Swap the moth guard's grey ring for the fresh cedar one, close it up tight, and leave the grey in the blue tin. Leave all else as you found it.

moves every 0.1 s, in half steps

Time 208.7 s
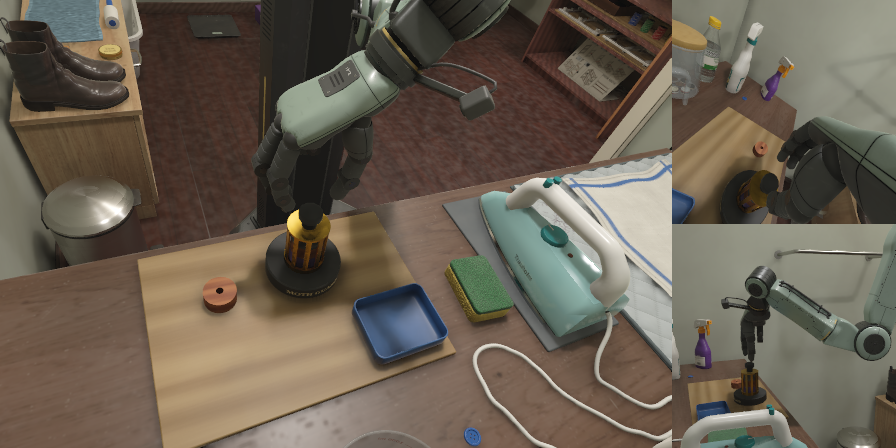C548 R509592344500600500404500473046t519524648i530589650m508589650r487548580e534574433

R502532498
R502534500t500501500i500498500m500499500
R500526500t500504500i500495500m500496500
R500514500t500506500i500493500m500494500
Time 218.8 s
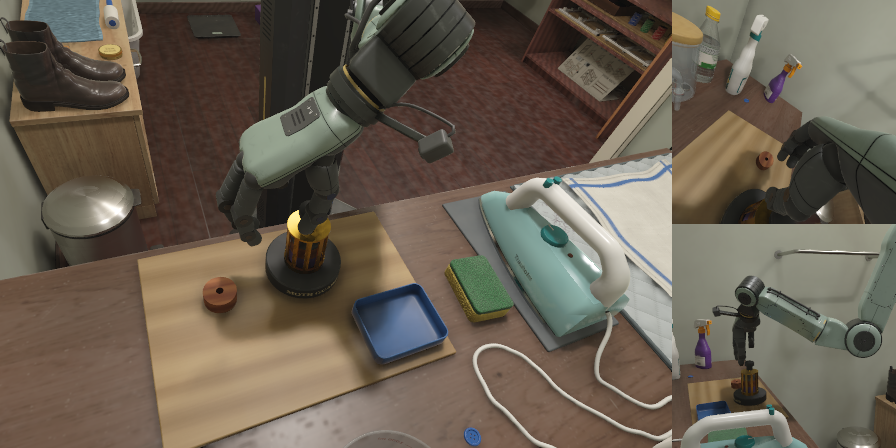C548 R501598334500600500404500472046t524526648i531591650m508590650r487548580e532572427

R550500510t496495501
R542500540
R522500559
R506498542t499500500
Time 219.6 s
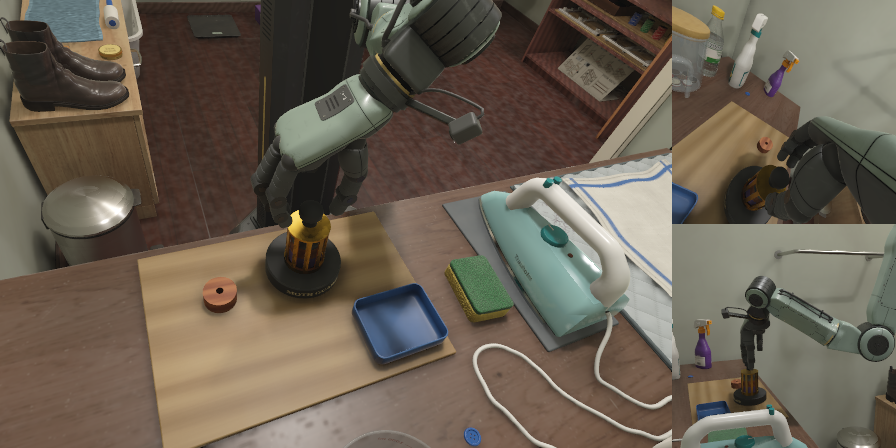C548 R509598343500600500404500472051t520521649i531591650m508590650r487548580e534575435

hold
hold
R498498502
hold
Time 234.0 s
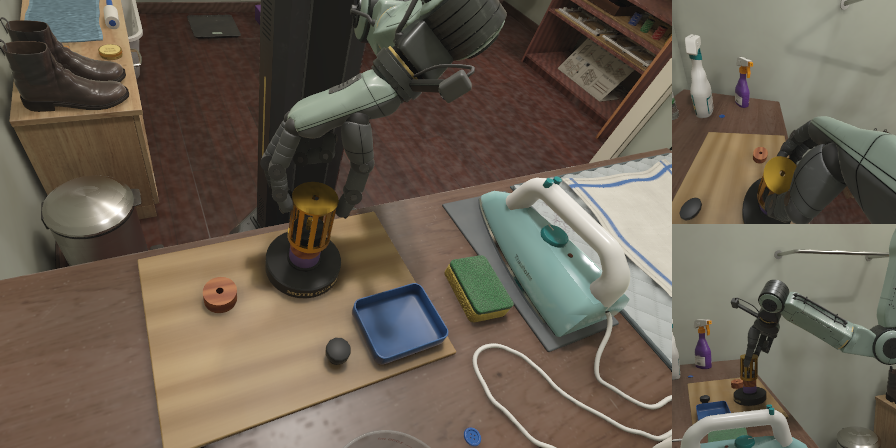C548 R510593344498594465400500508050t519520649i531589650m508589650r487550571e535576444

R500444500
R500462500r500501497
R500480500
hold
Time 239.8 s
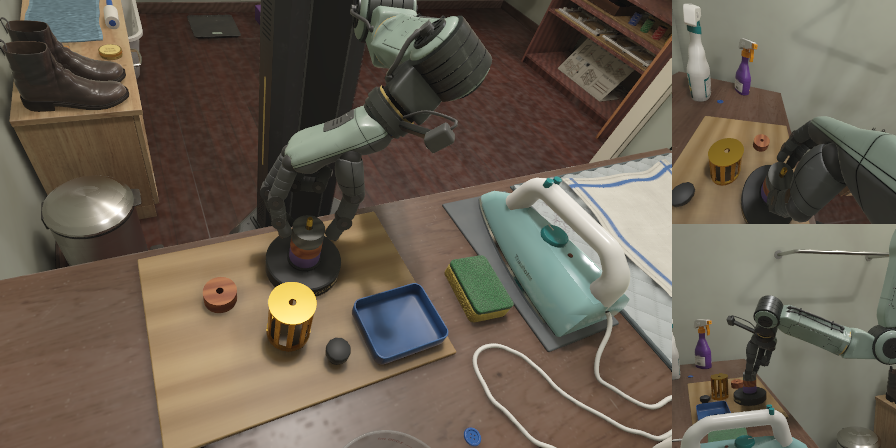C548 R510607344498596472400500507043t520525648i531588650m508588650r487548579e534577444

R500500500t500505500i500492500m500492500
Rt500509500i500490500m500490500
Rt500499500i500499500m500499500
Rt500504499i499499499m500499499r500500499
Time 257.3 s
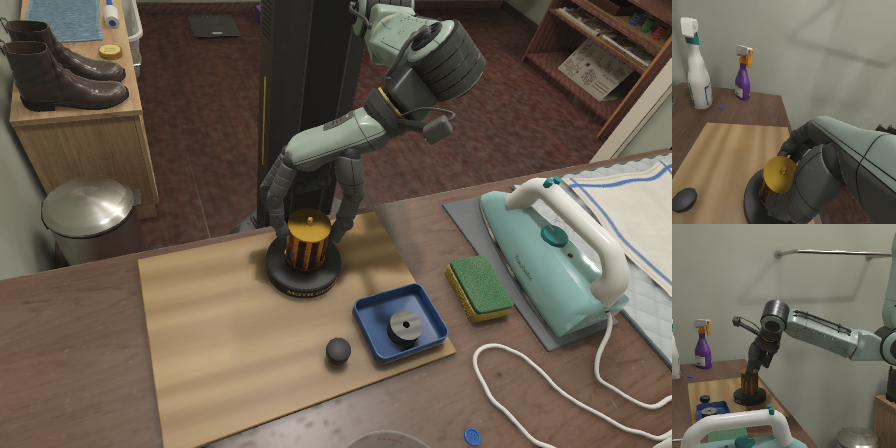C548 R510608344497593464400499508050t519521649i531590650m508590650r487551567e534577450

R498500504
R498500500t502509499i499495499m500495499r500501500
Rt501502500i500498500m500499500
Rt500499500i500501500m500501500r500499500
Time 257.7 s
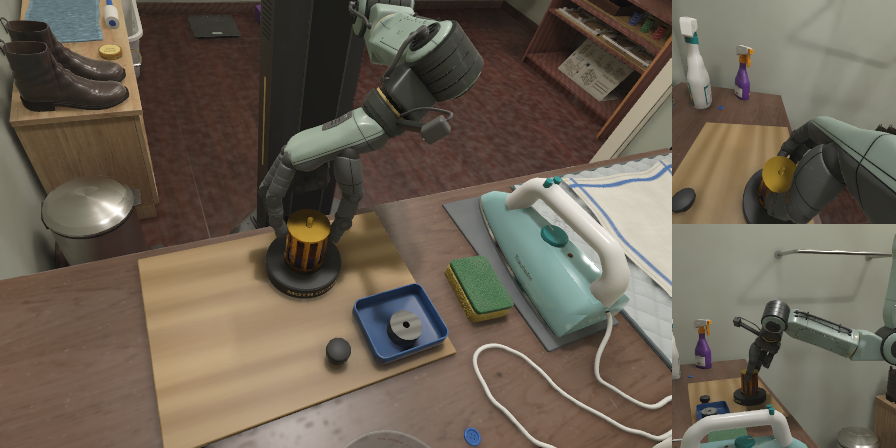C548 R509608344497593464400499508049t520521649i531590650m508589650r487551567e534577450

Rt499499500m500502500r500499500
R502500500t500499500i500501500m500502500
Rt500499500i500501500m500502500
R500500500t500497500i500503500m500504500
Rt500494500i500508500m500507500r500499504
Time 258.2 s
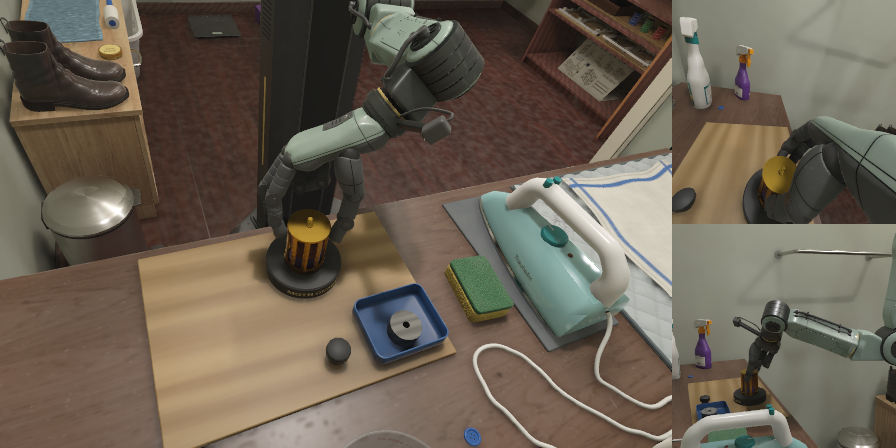C548 R509608344497593464400499508057t519518649i531594650m508594650r487550568e534577450

Rt500493500m500507500r500499506
Rr500498507
Rt500498500r500499507
R500498500r500500506
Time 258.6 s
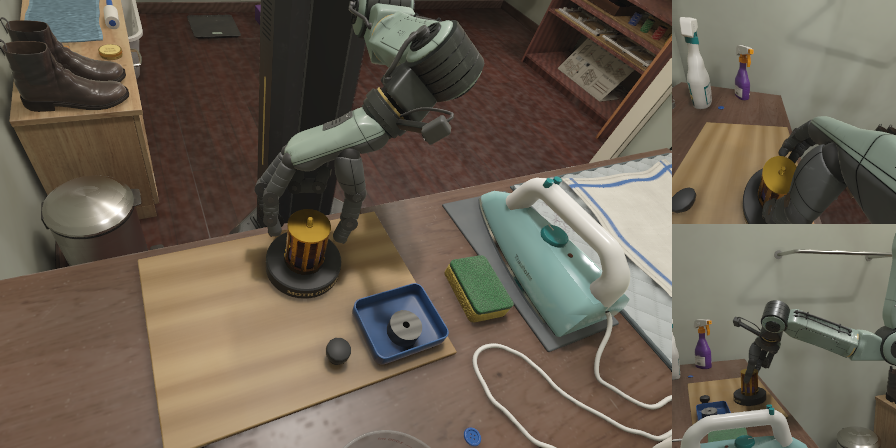C548 R509608344497593464400499508068t519512649i531600650m508600650r487548577e534577450

R500484500r500500504
R500466500
R500450500
R500442500500498500500t500502500i500499500m500499500
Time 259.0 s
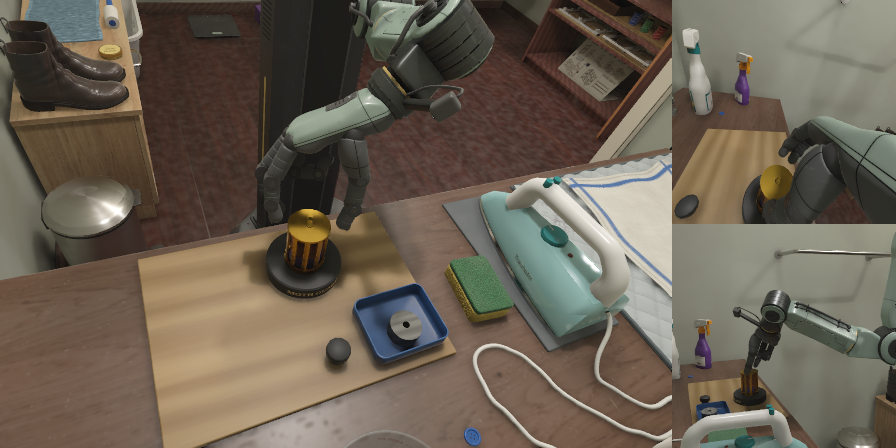C548 R509600344497593464400499507068t519512649i531600650m508600650r487548579e534577448

R500452496504488504500t500504500
R502468494506478508500t500501500
R504480490508472508500t500501500
R507488484508468510500t500504500i499497500m500497500r500500499
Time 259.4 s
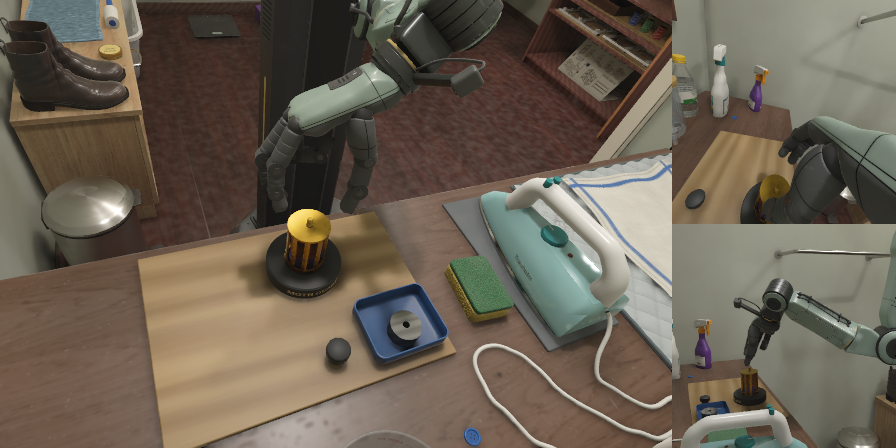C548 R510593343498595468401494489065t519515649i531599650m508599650r487548579e534577447

R507496480503468512500t500502500i500497500r500500501
R507504480501468512500t500502500i500499500m500499500r500500501
R509510478502468510500t500506500i500497500m500497500r500500499
R509514476500468510500t500502500r499500500
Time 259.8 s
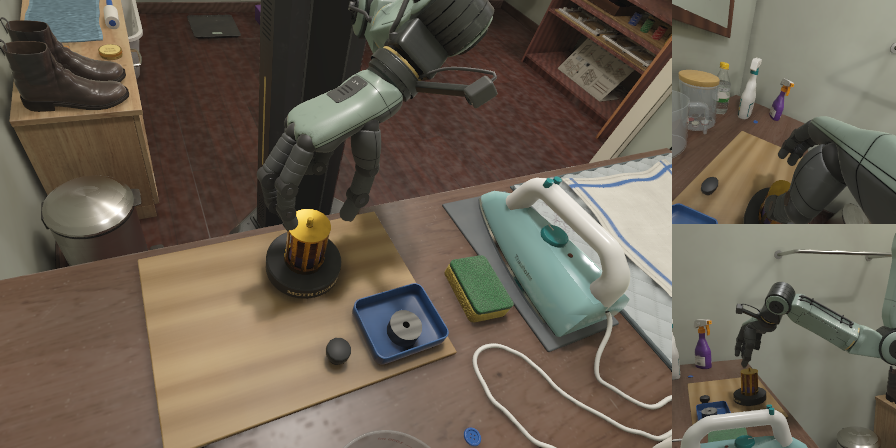C548 R512594338497595470407486465056t520520649i531595650m508595650r487548579e534577449

R509520474500466510500i500499500m500499500r499500500
R511524472500466510500t500504500i500497500m500497500r500500499
R513524469500468510500t500502500r501500500
R513524469500468510500i500498500m500499500
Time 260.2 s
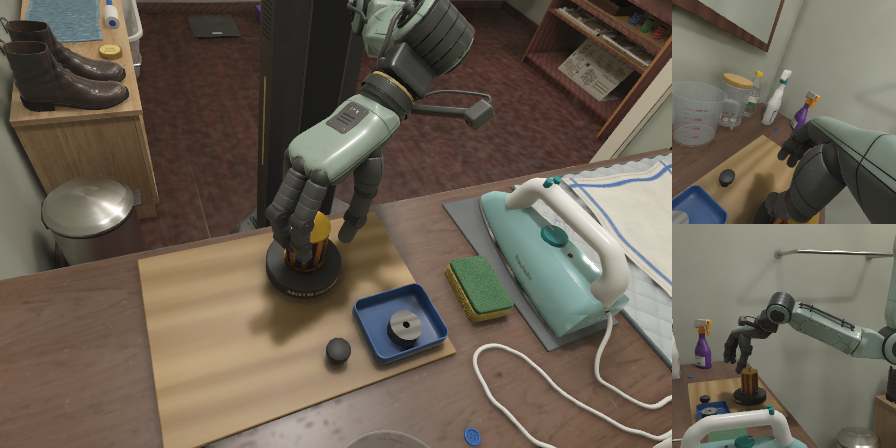C548 R514599331497595470421479443051t520522649i531592650m508592650r487548579e534577452

R513526467500468510500t500505499i500496499m500497499r500500499
R513528465502468510500t500501500i500497500m500497500r500500501
R511524466506468506500t500501500m500499500
R509520472512468504500t500505500i500497500m500498500r500501498
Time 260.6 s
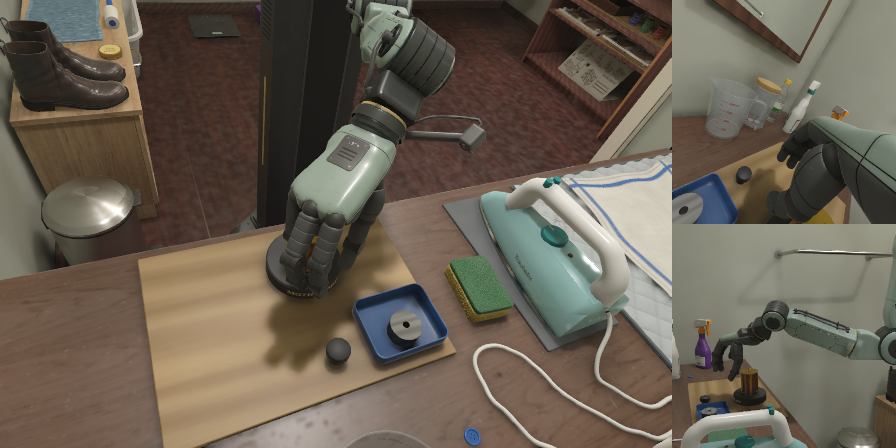C548 R517605324498596473439478424047t520524649i531589650m508590650r487548580e533577450

R509518474514468503500t499500500i500499500m500499500r500501500
R507518472514468503500t500502500i500498500m500498500
R509520470514470503500t500498500i501500500r500499502
R509520470512470502500i500499500
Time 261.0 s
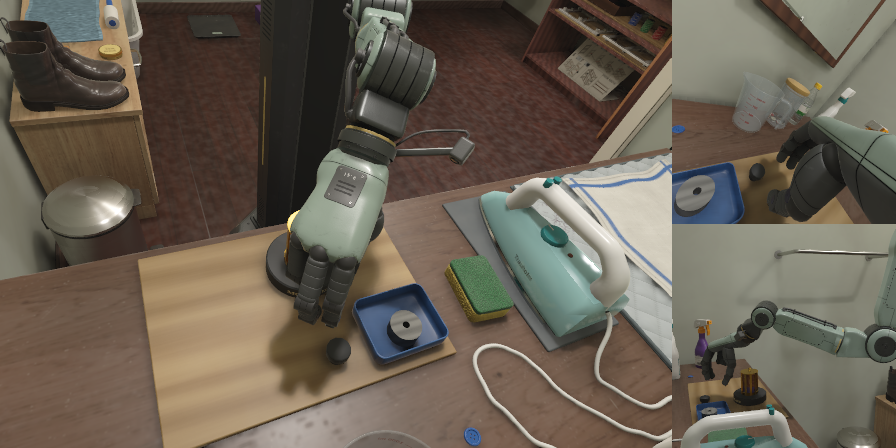C548 R519610318501599484460486410043t519526649i531587650m508588649r487548580e532576442

R511520470514468503500
R509520470514470503500t500500501
R509520470514470503500t500501500m500499500
R509520472512472502500
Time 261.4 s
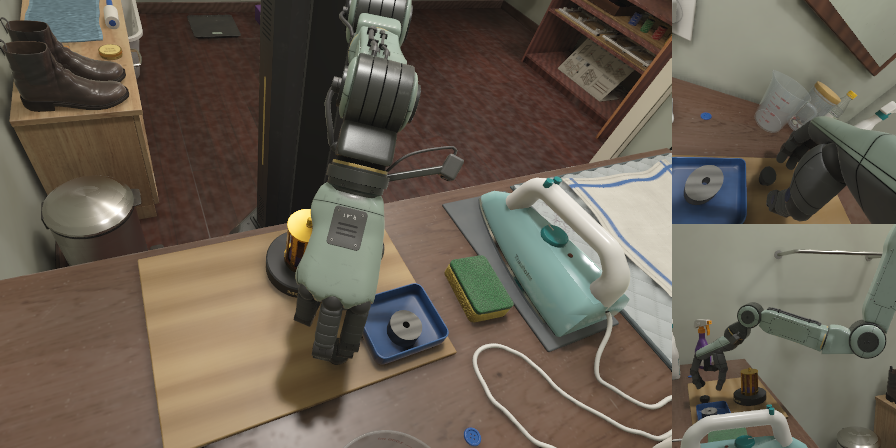C548 R521614312501600495482496402043t519525649i531587650m508587649r487548580e530574431

R509514476510478502500
R507510484508484502500
R504506494504490500500
hold
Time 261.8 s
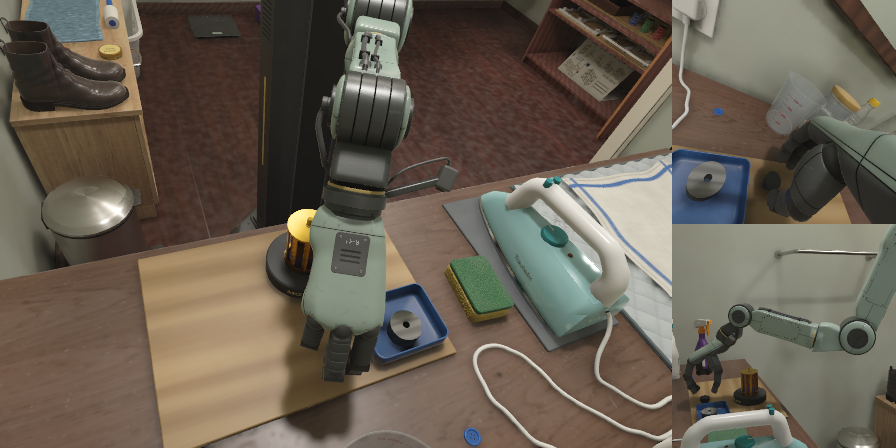C548 R522617310500600501493501400042t519526649i531587650m508587649r487548580e529571424

R500498500
hold
R500500500
hold
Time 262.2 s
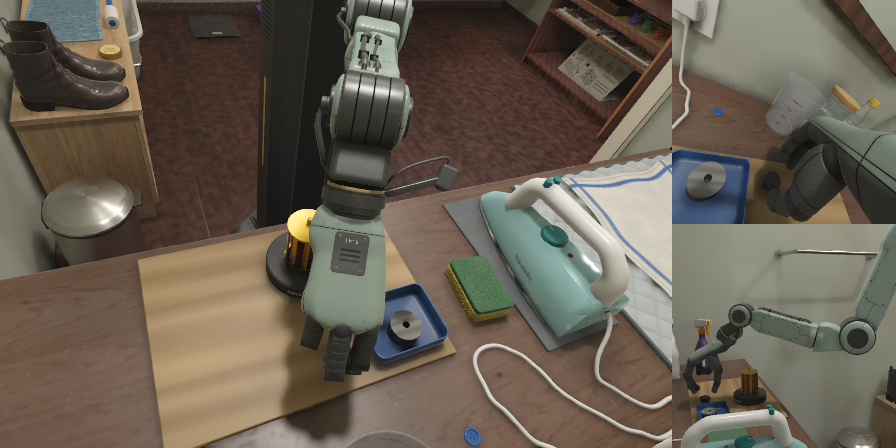C548 R522616309500600500493500400042t519526649i531587650m508587649r487548580e529571424

R500508500
R500524502
R502534502t500503500i500497500m500498500
R502530500t500501500i500499500m501500500
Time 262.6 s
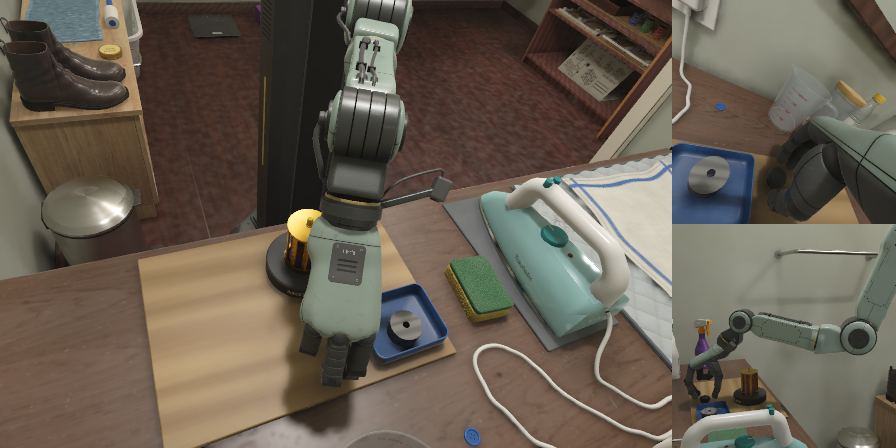C548 R522622310500600500493500400039t520527649i531585650m508586649r487548580e529572425

R500518500t500505500i500498500m500498500r500501498
R500510500t500501500i500498500r500501500
R500504500t500504500i500494500m500495500
Rt500506500i500491500m500492500r500500501
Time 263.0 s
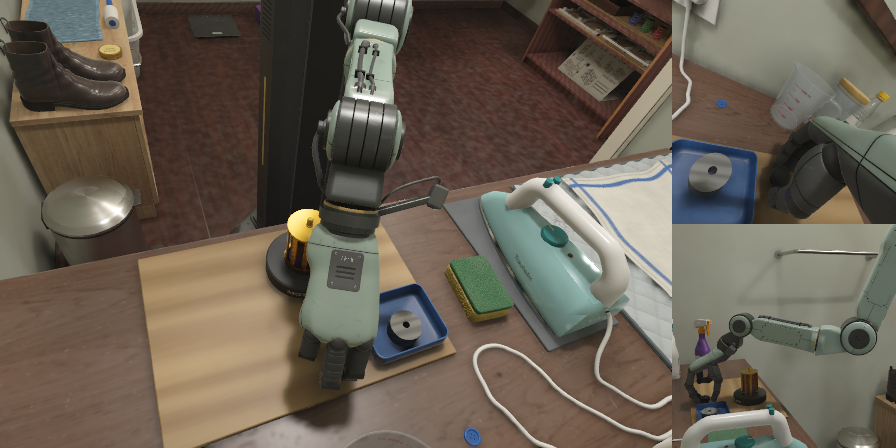C548 R522624310500600500493500400032t520531649i531581650m508583649r487549580e529572425

Rt500510500i500490500m500490500
Rt500510500i500494500m500489500
Rt500501499i500499499m500502500r500500499
Rt501505497i499498498m500501498r500500497
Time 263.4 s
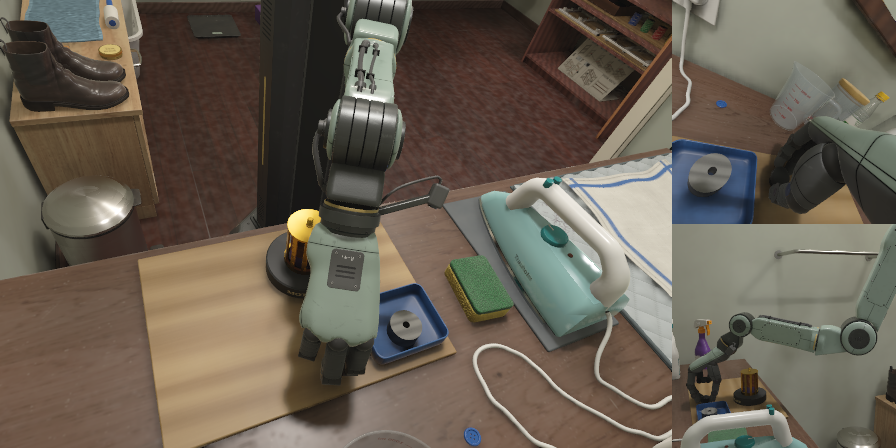C548 R522624310500600500493500400025t519533649i531577650m508578650r487549579e529572425

Rt501508497i499497498m500500498r500500496
R500498500t501506498i499497499
R500490500t501506499i499495499m500497499r500500497
R500474502496500502500r500500497
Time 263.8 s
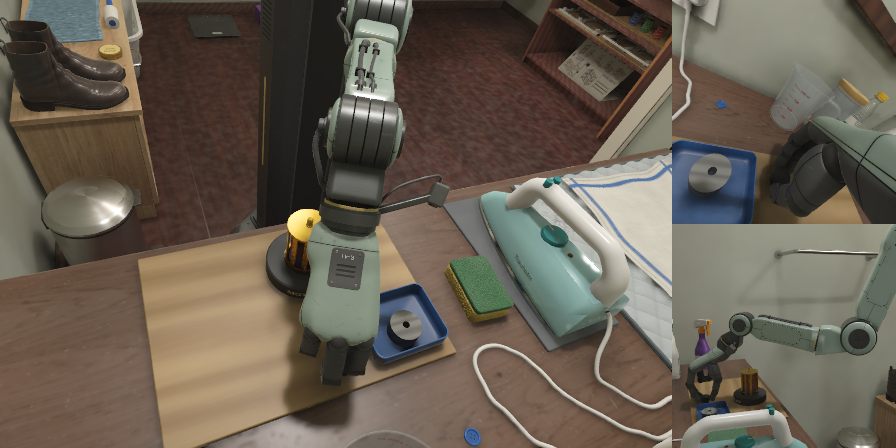C548 R522622310500600500493500400024t520535648i531577650m508578649r487549575e529572425

R500450504488496501500r500500497
R500430508482492501500t501507498r500500497
R498416510476490503500t501509498m500497499r500501497
R495414516476488503500t501510498i499494499r500501497
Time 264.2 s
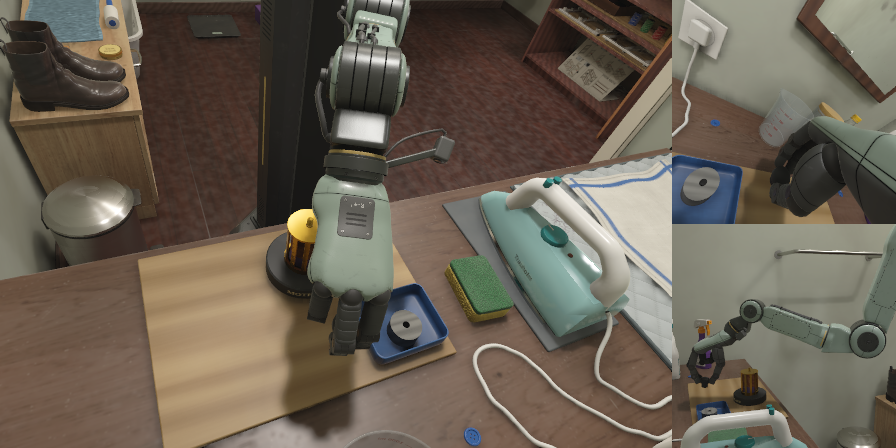C548 R522606311499599484499484401024t520535648i531577650m508578649r487550571e530574432

R493416524482488503500m500496499r500501497
R487430535490490504500
R478454557500490502500r499501498
R471474575508490500500
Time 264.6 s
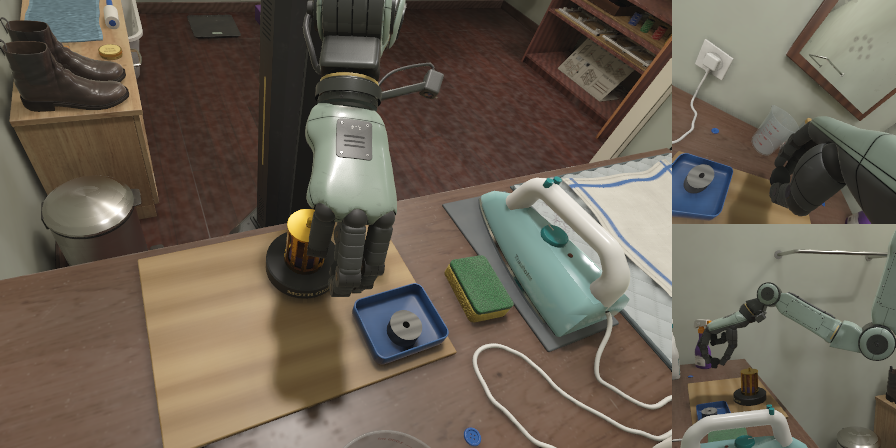C548 R518593321498598479508479403023t520535648i531577650m508578649r486551568e529575439

R467490583516490501500
R467500583522490499500
R467502577528490497500
R473508561526492499500
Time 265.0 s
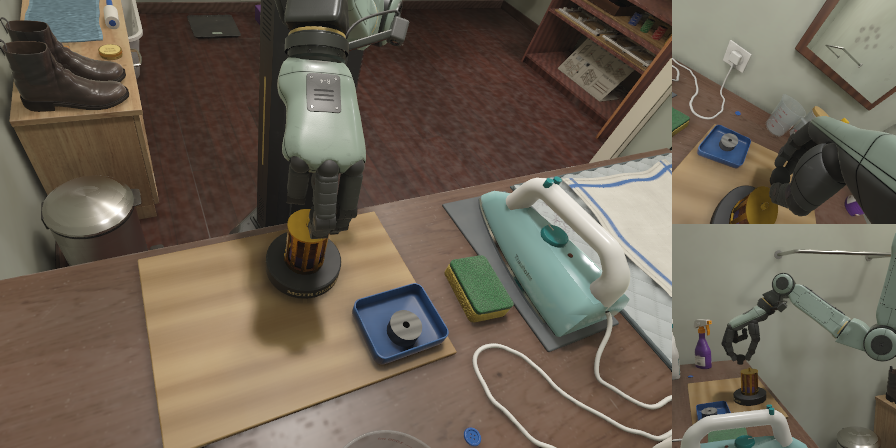C548 R512592339500600494515494401023t520535648i531577650m508578649r486551568e528576444

R480512541518494499500
R489514524
R498508510506500500500
hold
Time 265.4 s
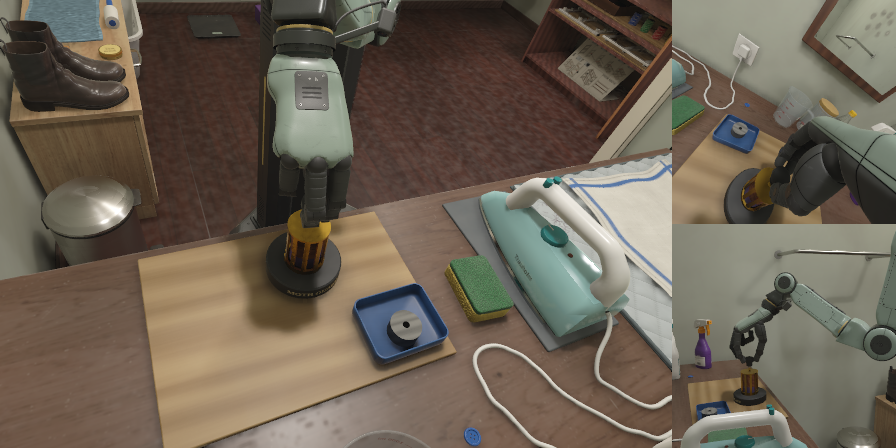C548 R510594344500600500517500401023t520535648i531577650m508578649r486551568e527576444

R500500500
hold
hold
R498504502
R498508502
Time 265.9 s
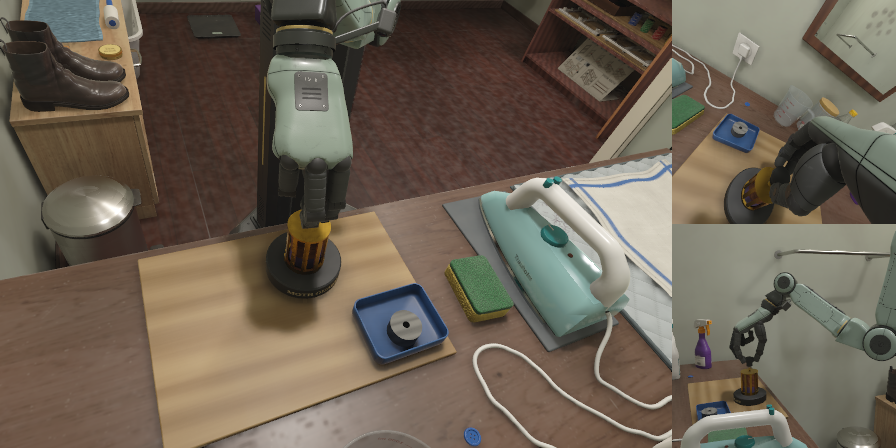C548 R510595344500600501517500401023t520535648i531577650m508578649r486551568e527576444

R498510502
R500512500
R500512500
R500512500500512500500
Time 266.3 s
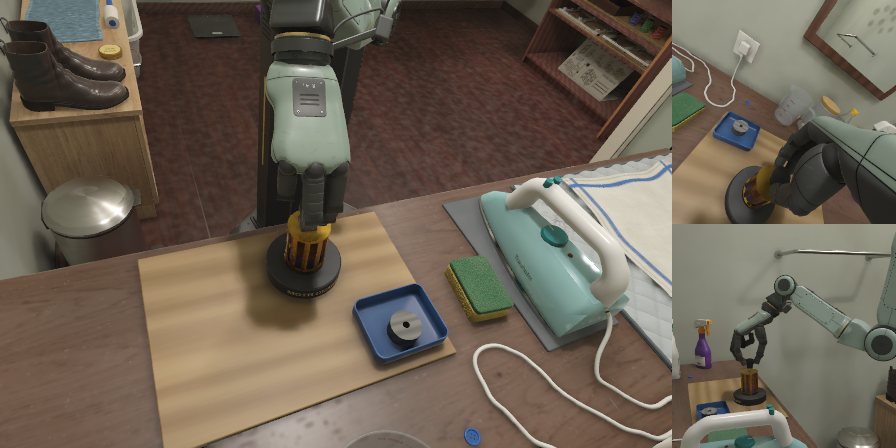C548 R509597344500600500517500401023t520535648i531577650m508577649r486551568e527576445

R500512500500540500500
R502510500500560500500
R502510500500566502500
R502510500502568502500
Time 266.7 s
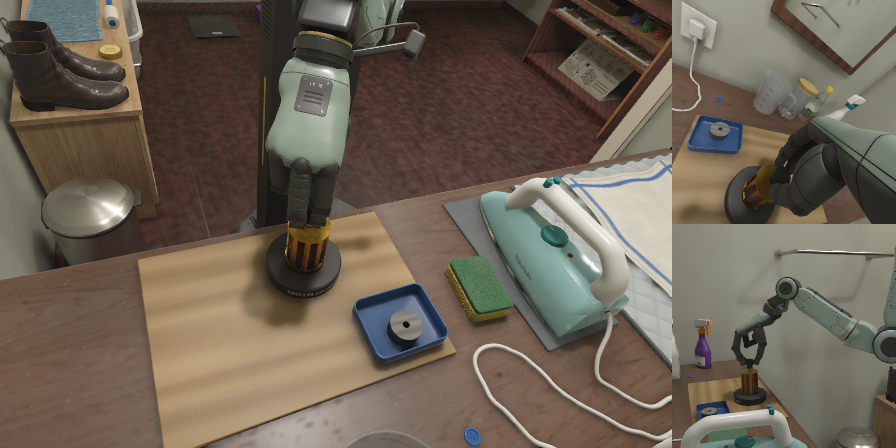C548 R509597344500600500478500402023t520535648i531577650m508578649r486551568e531577449

R500506498500568500500
R500500500500570500500
R500498502500570502500
R498500500502570502500
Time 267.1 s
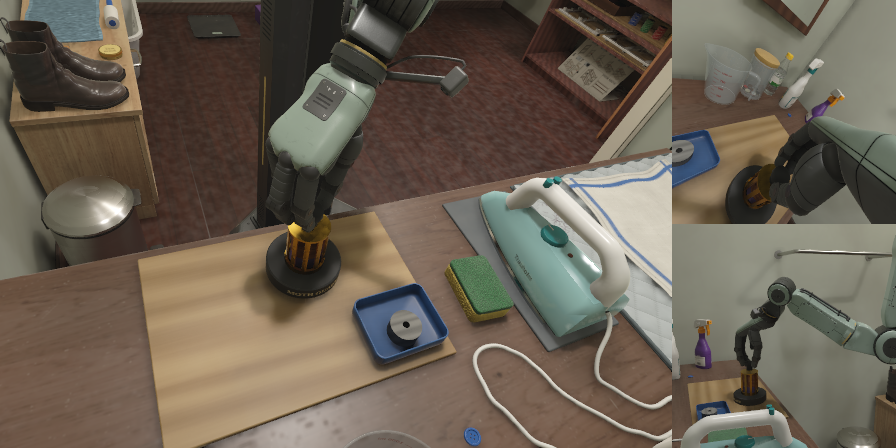C548 R510598344500600500432500427023t520535648i531577650m508578649r486551568e532577447

R498500500502574500500
R498500500500580500500
R498500500500580502500
R498498500502552502500
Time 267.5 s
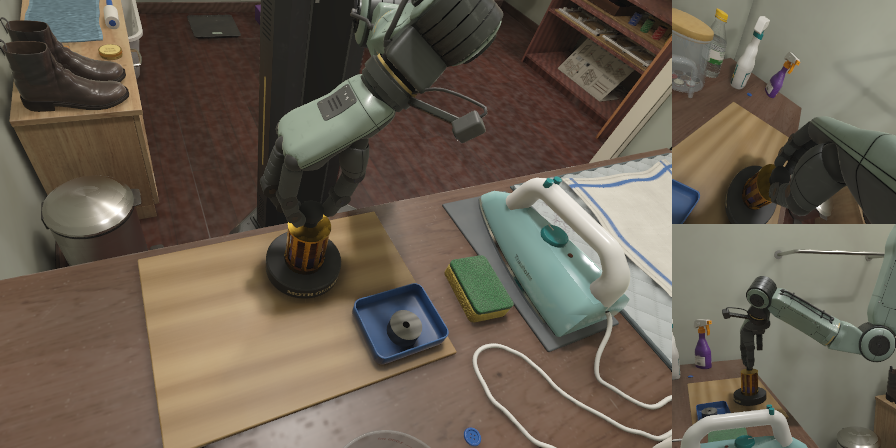C548 R510598343500600499402500478023t520535648i531577650m508577649r486551568e535574434

R498498500502520500500
hold
hold
R500498502500500500500
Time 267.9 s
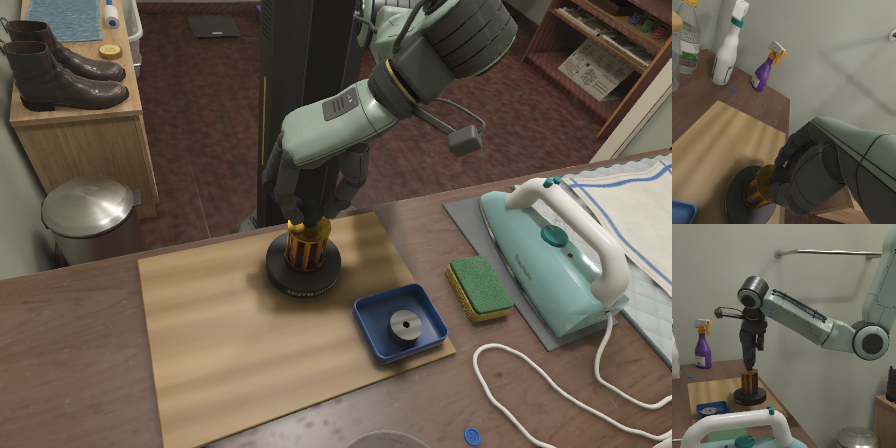C548 R510598343500600500401500487023t520535648i531577650m508577649r486551568e535574431

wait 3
Rt500509498m500497499r500501500
Rt500504499i500497499m500499500
Rt500499500i500501500m500501500r500499500
Rr500499500
